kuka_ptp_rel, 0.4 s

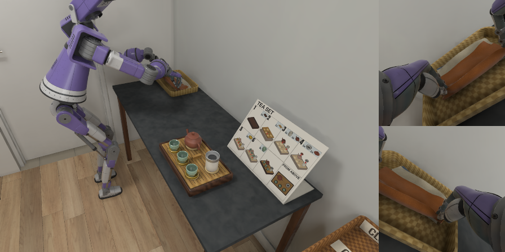R joints 84 19 -83 79 21 -64 73, 613 -22 815, 10 0 -99, 99 0 10, 0, tips 15 44 125, 22 52 126, 3 49 125, -13 47 121. L joints 53 25 -30 89 14 -64 30, 606 180 815, 10 1 -100, -100 0 -10, 0, tips 16 -41 125, 22 -51 126, 3 -46 123, -12 -47 122. Torso joints 441. Base. Camera -65 -1518 1636, 38 72 -59, 89 -45 3

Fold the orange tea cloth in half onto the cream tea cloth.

R: PTP_REL {A1 0.43, A2 0.11, A3 0.36, A4 0.32, A5 -0.07, A6 -0.24, A7 -0.20}
L: PTP_REL {A1 0.25, A2 0.10, A3 0.19, A4 0.49, A5 -0.30, A6 0.16, A7 0.01}
